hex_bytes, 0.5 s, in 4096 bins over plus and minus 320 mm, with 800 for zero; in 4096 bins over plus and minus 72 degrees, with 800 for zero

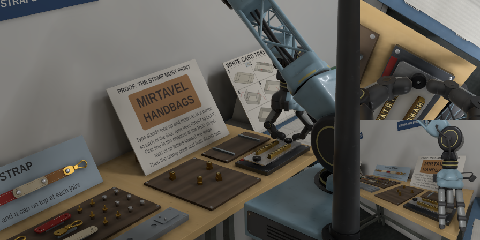R 313 779 1843, 0 100 0, 96 0 -29, 20, tips 0 -24 158, 30 124 157, 0 19 160, -30 123 159. Base. Camera 809, -2 35 94, 100 6 0

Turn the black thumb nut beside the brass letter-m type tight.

7FE8007FF7FE800921F9A8008357E78007EB8158007BA7DD8007E8811800800800
